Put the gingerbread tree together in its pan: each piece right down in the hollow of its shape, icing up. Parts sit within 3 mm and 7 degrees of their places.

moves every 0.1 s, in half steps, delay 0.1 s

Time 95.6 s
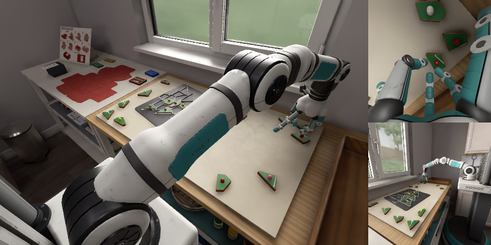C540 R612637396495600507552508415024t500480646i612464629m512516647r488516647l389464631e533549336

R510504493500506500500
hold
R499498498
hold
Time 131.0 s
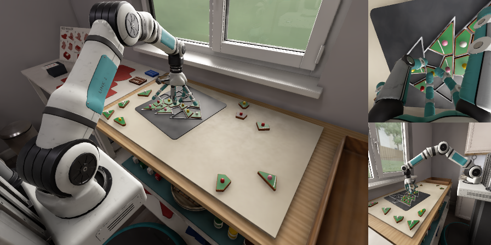C540 R486635456493598481531521593025t500479647i612464630m512516647r488517647l388464630e457528384

R624496447505500497500
R624498447505500497500
R624498447504498498500
R622498448504498498500
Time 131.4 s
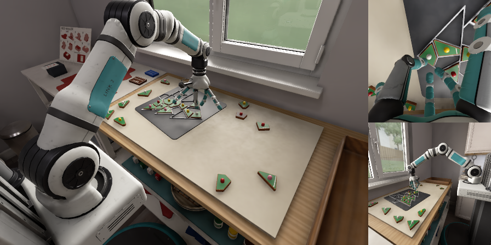C540 R513635445494599484531517594025t500479647i612464630m512516647r488517647l388463630e468527377

R622498448504500495500
R623498445504498495500
R623498445505498497500
R623500445
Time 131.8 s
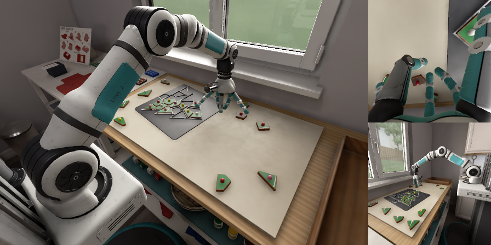C540 R541635434495599487530514594025t500479647i612464630m512516647r488517647l388463630e480531372

R622500448504500498500
R618500450505498497500
R607502454505498497500
R592506459
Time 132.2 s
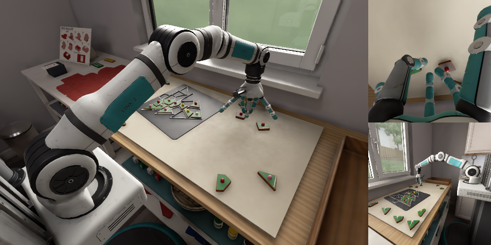C540 R570636422496600491529510595025t500479647i612464630m512516647r488517647l388463630e496544366

R569510469503500496500
R549510477
R527506486
R511504494
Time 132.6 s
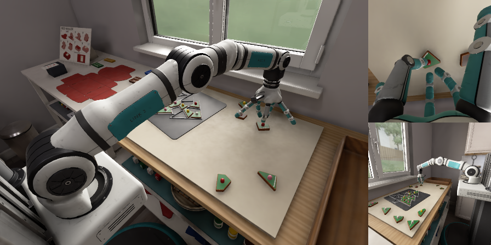C540 R581638417497600492529508595025t500479647i612464630m512516647r488517647l388463630e501553364

R502500499
hold
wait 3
R497498499
R496498500
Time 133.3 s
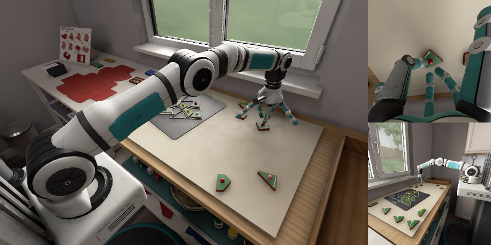C540 R582638417498600492529508595025t500479647i612464630m512516647r488517647l388463630e502555364

hold
hold
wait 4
R499512498t500502500m499500500r501499500
R499526498502500499500t500504498i498500502m498497498r502497498l502501502
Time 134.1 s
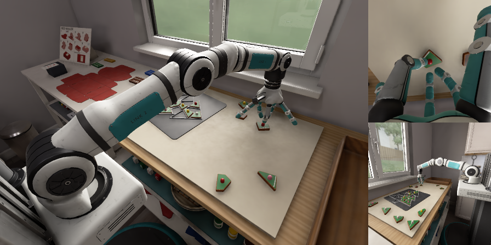C540 R582638417498600492529508595025t500479647i612464630m512516647r488517647l388463630e502555364

R499530498t500502500i501500499m499499500r501498500l499500499
R498526496t500502499i500500499r501498499l500500499
R498520496t500502499i498501502m499499499r501498499l502501502
R499512498t500502500i502499498m499498500r501498500l499500499
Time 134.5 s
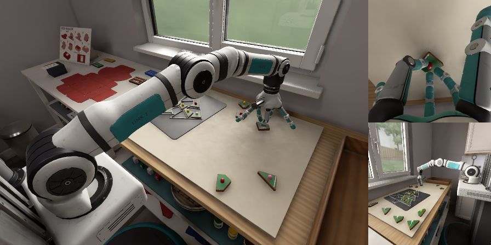C540 R582645417498600493529508595020t500482646i610464632m511515646r490514646l388464630e502557364

R499504498t500503501i503499497m498496501r502497501
Rt500503501m498498501
Rt500504500m497497500r503497500
R498504496t500499500m497496500r503496500
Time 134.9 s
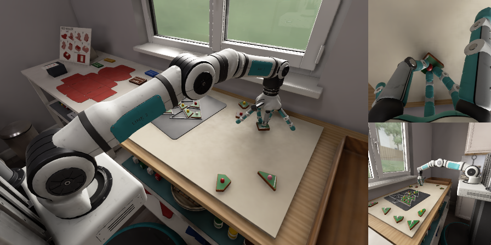C540 R582646417498600493529507595013t500485647i610464631m509512647r491511647l387464629e502558364

Rm497496500r503496500
Rt500503499m500500499r500500499
R496500497t500507497i501500499m499499498r501499498l503501503
R496494497i499500501l504501504
